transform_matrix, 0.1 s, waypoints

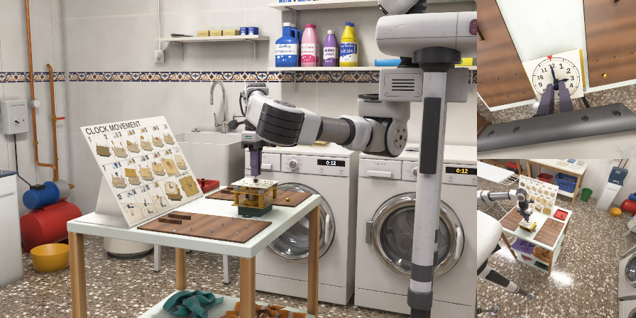R 597 -8 117, 0 0 -100, -3 -100 0, 11. Base. Camera 53 1456 403, 37 -91 -16, -93 -38 0
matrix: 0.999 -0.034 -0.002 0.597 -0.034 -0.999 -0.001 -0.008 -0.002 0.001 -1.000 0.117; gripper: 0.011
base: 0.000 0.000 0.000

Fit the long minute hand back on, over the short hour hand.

matrix: 0.999 -0.041 -0.006 0.597 -0.041 -0.999 -0.002 -0.008 -0.006 0.003 -1.000 0.111; gripper: 0.000
